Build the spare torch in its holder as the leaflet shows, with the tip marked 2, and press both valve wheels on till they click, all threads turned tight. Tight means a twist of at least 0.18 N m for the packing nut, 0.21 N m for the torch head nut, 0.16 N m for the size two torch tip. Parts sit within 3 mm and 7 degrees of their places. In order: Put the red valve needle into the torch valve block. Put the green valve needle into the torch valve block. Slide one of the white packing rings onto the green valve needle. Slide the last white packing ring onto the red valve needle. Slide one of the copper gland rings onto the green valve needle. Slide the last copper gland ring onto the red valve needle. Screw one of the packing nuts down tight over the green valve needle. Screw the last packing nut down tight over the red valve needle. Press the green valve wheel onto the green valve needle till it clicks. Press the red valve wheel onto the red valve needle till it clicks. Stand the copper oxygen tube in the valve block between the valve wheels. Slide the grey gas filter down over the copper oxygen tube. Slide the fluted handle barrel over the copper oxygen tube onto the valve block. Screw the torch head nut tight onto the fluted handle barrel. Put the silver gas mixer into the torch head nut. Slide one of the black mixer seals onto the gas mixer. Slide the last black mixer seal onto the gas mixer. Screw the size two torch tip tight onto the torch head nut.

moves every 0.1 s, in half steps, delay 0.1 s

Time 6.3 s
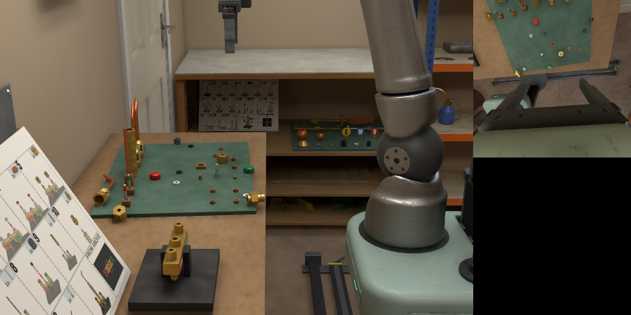C520 R499559595500600500506500600110e560500528

hold
R497486497
R492464493
R473472476
R443504451
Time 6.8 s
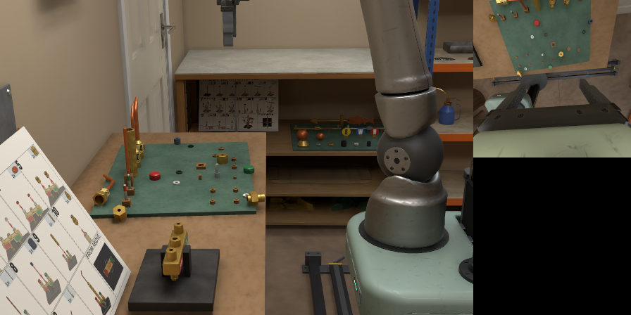C520 R496554593500600500507500600110e559500528

R425538435499500498500
R421560433499500498460
R425568435499500498460
R425572435499500498460
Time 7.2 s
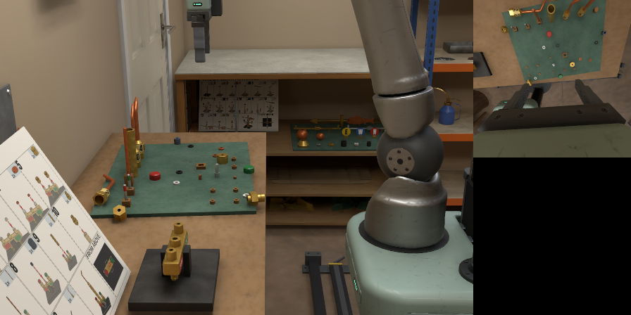C520 R477567577502600499507501600056e552502527

R425572435499500498460
R426574436497500500466
R426576436
R429576437
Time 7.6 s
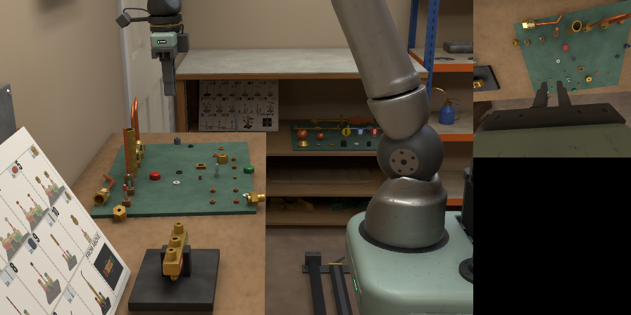C520 R462582565502600498507502600019e541506528

R429576437499500498500
R428578440
R434584443
R446590449
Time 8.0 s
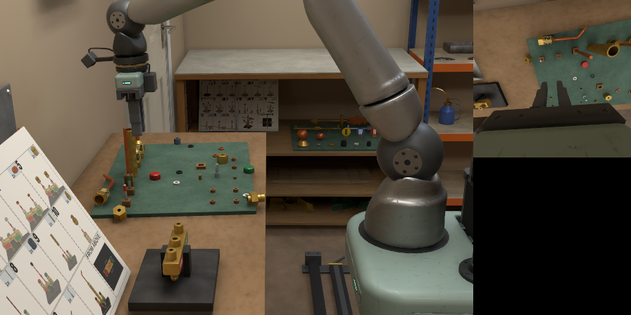C520 R445602550503600498507502600019e527513528

R465586466
R485574484
R498550494
R499524498
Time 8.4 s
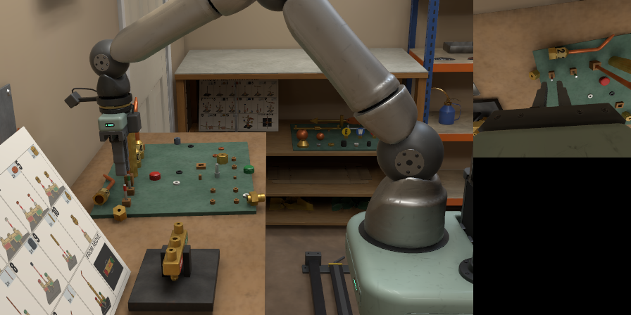C520 R442616547503600497507502600019e519519528

R500506500
hold
hold
hold
R501514502500500497500
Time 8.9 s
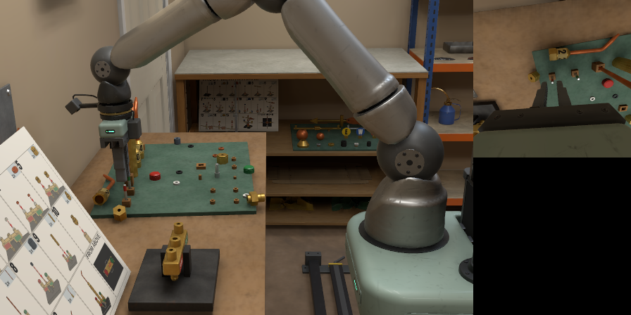C520 R442616547503600497507502600019e519519528

R503526500502500496500
R502534499
R502534499
R500524500
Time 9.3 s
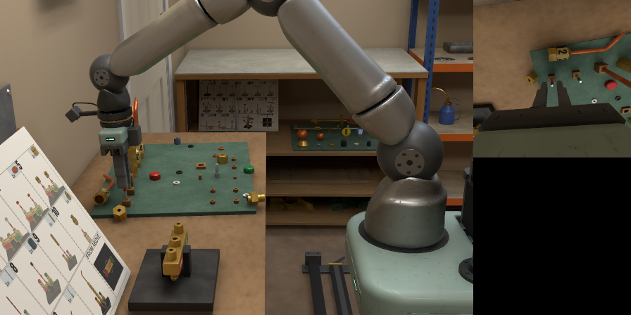C520 R442623547505600498507501600019e517521528

R500510500
hold
hold
R500500500500500500481
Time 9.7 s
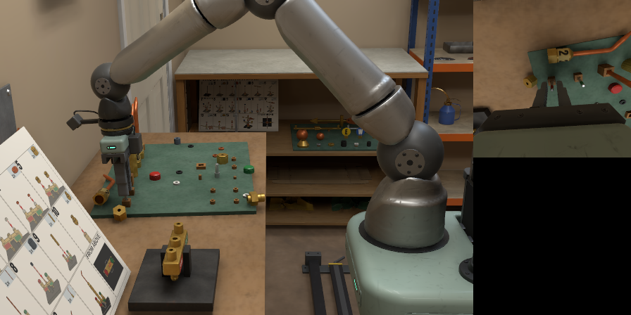C520 R442624547505600498507501600019e516522528

hold
hold
R500500500
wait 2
R500484500
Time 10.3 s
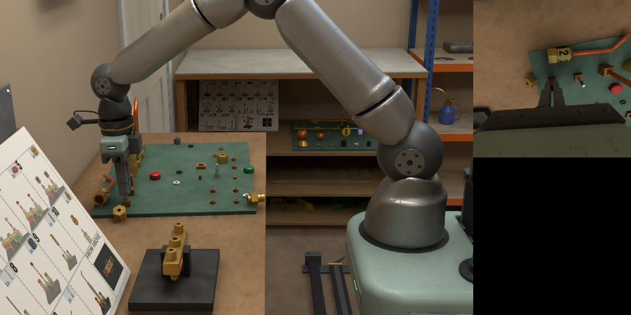C520 R442624547505600498507502600004e516522528

R499464498
R501444489
R507432474
R521434442
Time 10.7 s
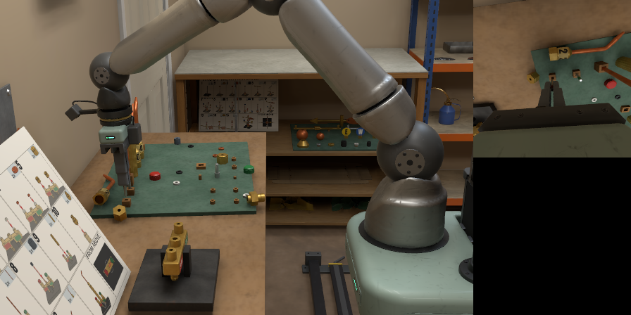C520 R443615545505600498507501600004e521517526

R534446414
R539458399501500502500
R541466395
R543472394500498500500
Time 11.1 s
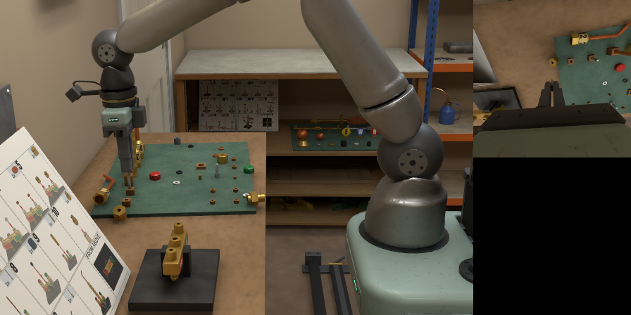C520 R449604526503600499507501600004e532509517

R543474394500498500500
R543474394
R542476392500500503500
R542478392
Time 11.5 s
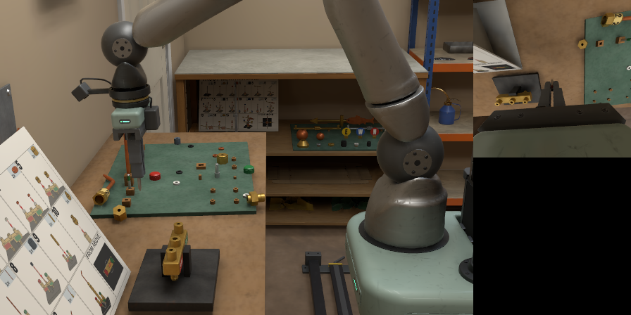C520 R459598499502600499506500600004e541504509

R544476392500498500500
R543478391500498500500
R542486392
R540500396
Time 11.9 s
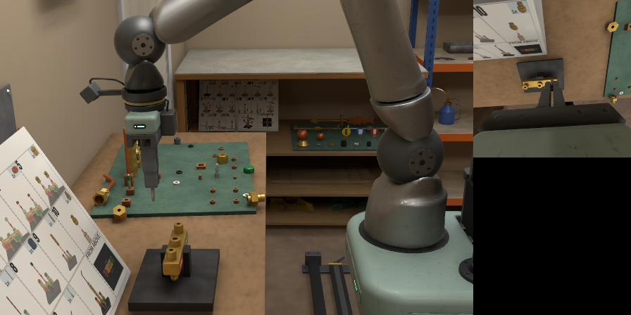C520 R468593478501600500505500600004e547502504

R535518410501500502500
R523540443
R510550474
R502538493497500500500
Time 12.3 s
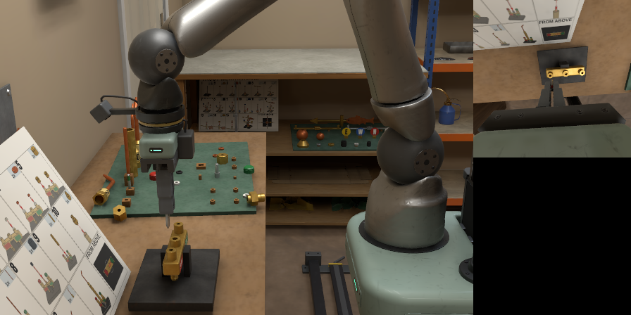C520 R474599461501600501505499600004e545503500

R500516497
hold
hold
R498502501
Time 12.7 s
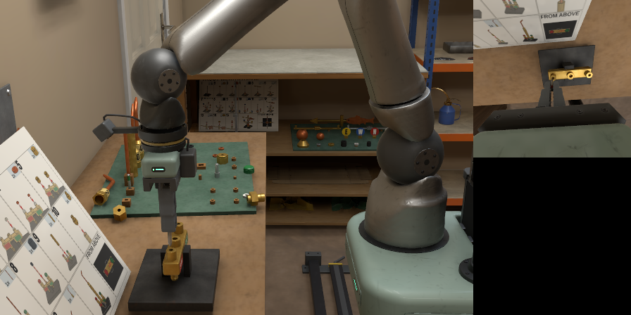C520 R474603461501600500505500600004e545504500

R500506503
R500510500
R500510500
R500510500
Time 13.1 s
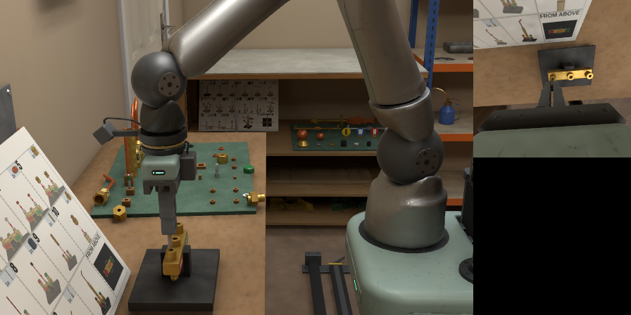C520 R474604461501600500505500600004e544504499

R500510500
R500510500
R500512500
R499514498
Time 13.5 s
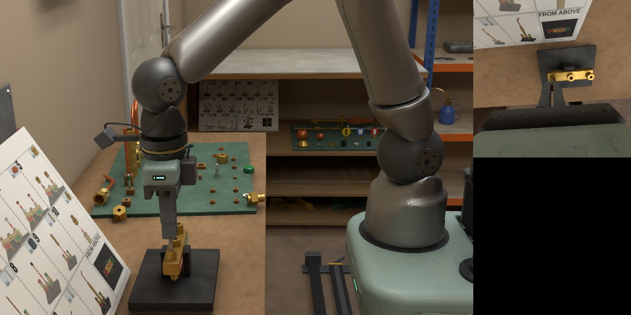C520 R474607461501600500505500600004e543504499

R499512498
R500508497
hold
hold
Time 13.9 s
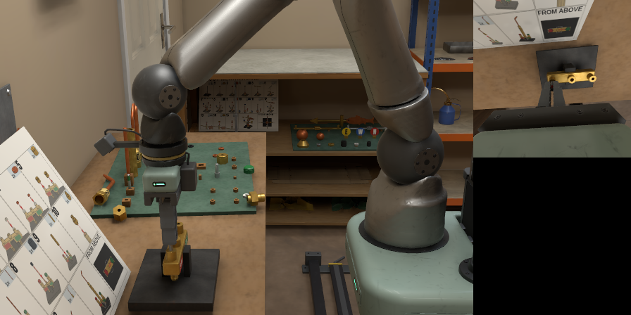C520 R474608461501600500505500600004e542505499

R499502498
hold
R500500500500500500500
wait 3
R500500500500500500510
R500500500500500500508
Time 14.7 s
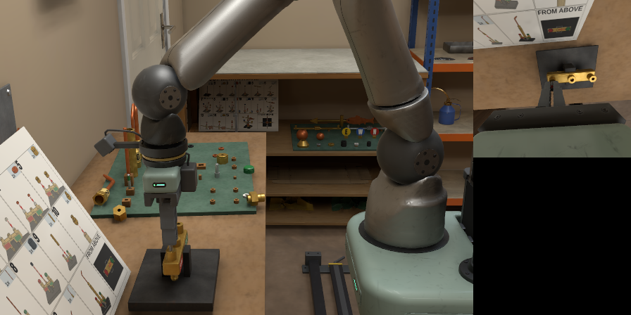C520 R474608461501600500505500600004e542505499

hold
hold
hold
hold
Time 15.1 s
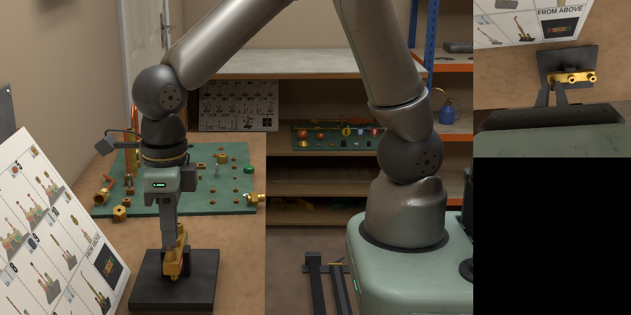C520 R474608461501600500505500600012e542505499

hold
hold
hold
R500480500
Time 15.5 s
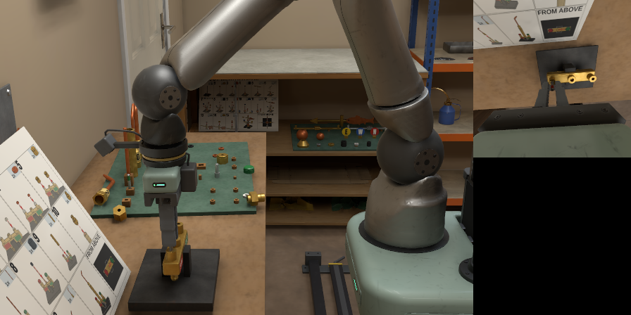C520 R474608461501600500505500600012e542505499

R498458501
R497440512500498500500
R490432529500494500500
R477448564500486500500
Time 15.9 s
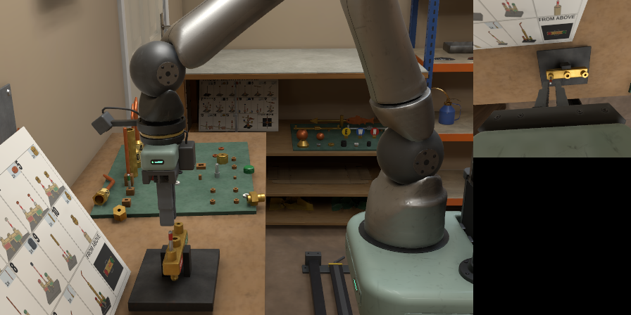C520 R472595466500600500501500600012e547502501

R467476596502478499506
R461496611500472497500
R461504611500468497500
R461510611502464499500
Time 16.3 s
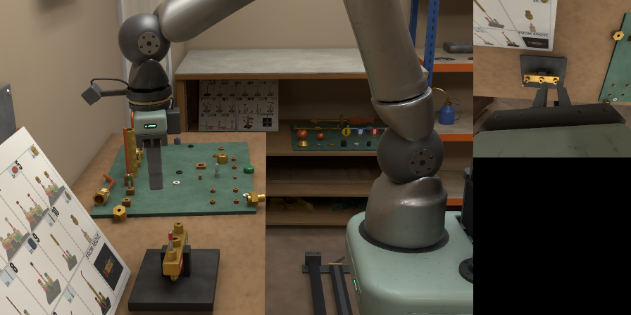C520 R464594490502600501479500598018e546502507

R461512611500462500500
R461512611500462500500
R461514611502460499500
R462516610502458499500
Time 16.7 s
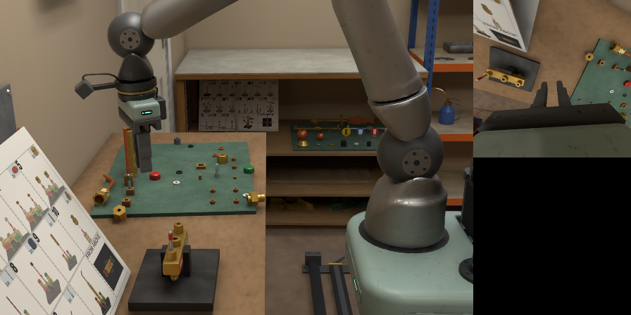C520 R457596512502600501455500589018e540505514

R462516610500460500500
R462514610500462500500
R462516610502464499500
R461520611502466499500
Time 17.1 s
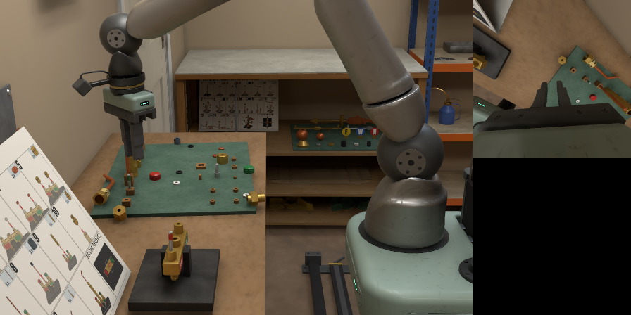C520 R448600539503600502428501570018e532510523

R463526607500468500500
R468538598500474500500
R472552584500480500500
R483560552500488500500
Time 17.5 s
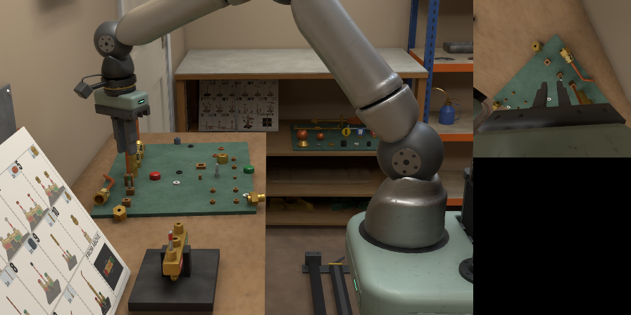C520 R442610560503600502417502556018e522518534

R495558522502494499500
R500536503
R500514500501500502500
hold
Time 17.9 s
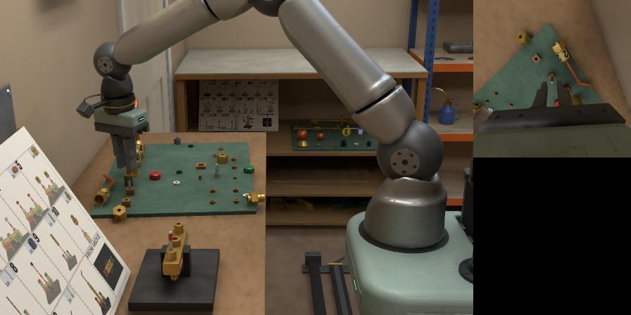C520 R442616561504600503416502554018e519521536

R500500500
hold
hold
R500514500501500502500
R500526500503500503500
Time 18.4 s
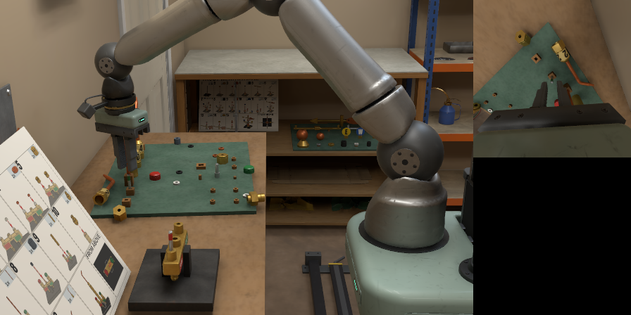C520 R442617561503600503416501554018e519521536

R500534500
R502534499
R501524502
R501508502
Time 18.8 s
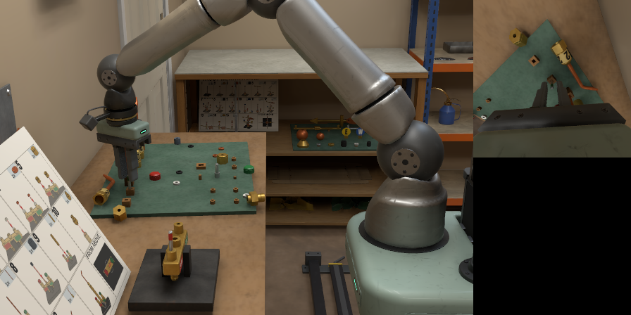C520 R442624561502600504416500554018e517523537

hold
R499500498500500500482
hold
R500500500
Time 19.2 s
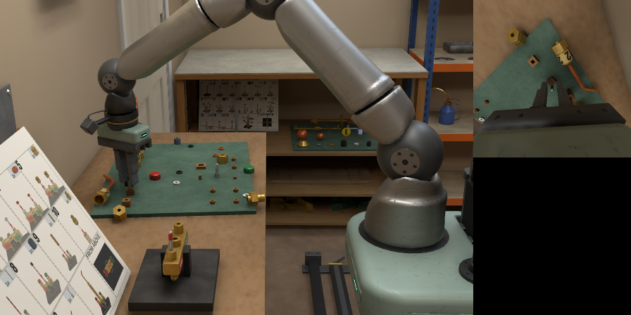C520 R442624561502600504416500554005e517523537

hold
hold
hold
R500482500
R500462497
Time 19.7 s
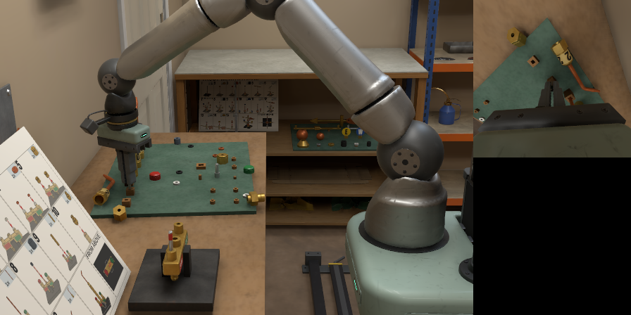C520 R442622561502600504416500554004e518523536

R505440483
R512430467
R527432437
R540444409
